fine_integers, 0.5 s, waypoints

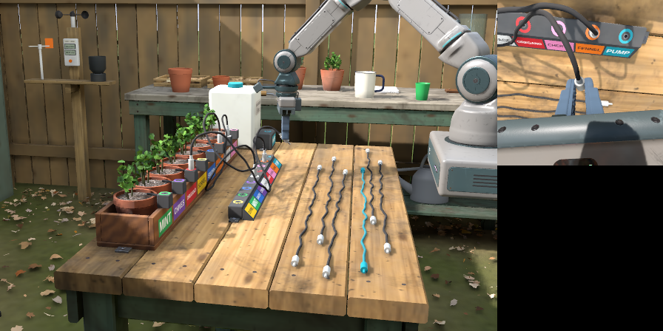R 587 -183 124, 1 -1 -100, 22 -98 1, 12. Base. Camera 325 1576 487, 20 -95 -25, -98 -21 1
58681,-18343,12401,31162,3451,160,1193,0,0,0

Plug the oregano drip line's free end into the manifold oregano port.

61058,-9837,12444,29969,-731,8715,24,6,0,-3
